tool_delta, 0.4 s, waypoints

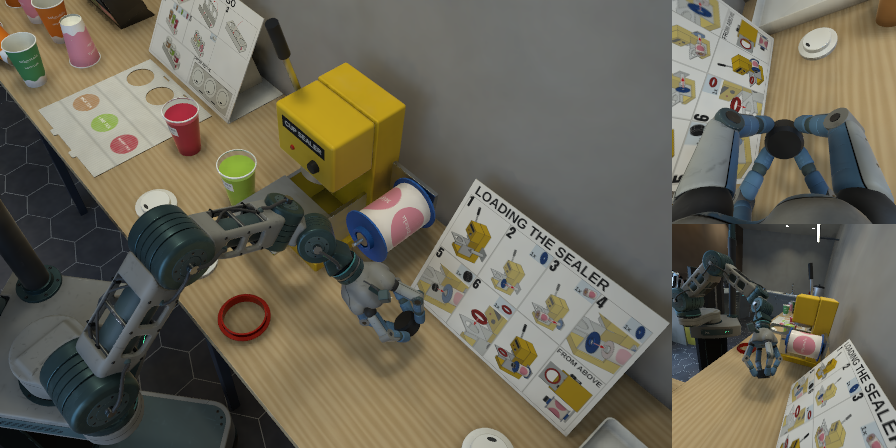R 144 1045 577, 66 71 -24, -73 69 4, 43, tips 0 -31 156, 31 0 156, 0 31 157, -31 0 157. Base. Camera 1150, 1 79 62, 100 -1 0

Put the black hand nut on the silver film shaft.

R498525455532484460485t500512495i479500491m500479491r521500491 B500500500
